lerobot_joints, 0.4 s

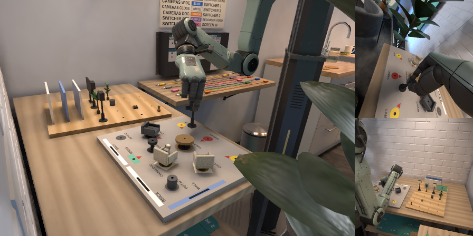R joints -50 1 118 37 -99 -56, 232 385 125, -2 4 -100, -47 88 5, 2, tips 20 41 148, 22 70 149, 8 54 76, -14 52 67. Torso joints 763. Base. Camera 60 1111 397, 27 -88 -40, -95 -32 5
{"j1.pos": -50.1, "j2.pos": 0.6, "j3.pos": 117.7, "j4.pos": 36.7, "j5.pos": -98.8, "j6.pos": -56.2, "grip.pos": 2, "thumb_x.pos": 19.6, "thumb_y.pos": 40.6, "thumb_z.pos": 147.9, "index_x.pos": 21.5, "index_y.pos": 70.3, "index_z.pos": 149.3, "middle_x.pos": 8.2, "middle_y.pos": 54.1, "middle_z.pos": 75.6, "ring_x.pos": -13.5, "ring_y.pos": 52.1, "ring_z.pos": 67.0, "t1.pos": 762.9, "forward.pos": 0.0, "left.pos": 0.0, "turn_left.pos": 0.0}

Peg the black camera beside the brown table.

{"j1.pos": -55.5, "j2.pos": 3.4, "j3.pos": 114.6, "j4.pos": 40.4, "j5.pos": -104.7, "j6.pos": -63.6, "grip.pos": 0, "thumb_x.pos": 20.9, "thumb_y.pos": 53.4, "thumb_z.pos": 144.0, "index_x.pos": 23.5, "index_y.pos": 58.0, "index_z.pos": 145.3, "middle_x.pos": 8.2, "middle_y.pos": 53.6, "middle_z.pos": 76.2, "ring_x.pos": -13.5, "ring_y.pos": 51.4, "ring_z.pos": 67.5, "t1.pos": 762.8, "forward.pos": -0.1, "left.pos": 0.0, "turn_left.pos": 0.0}
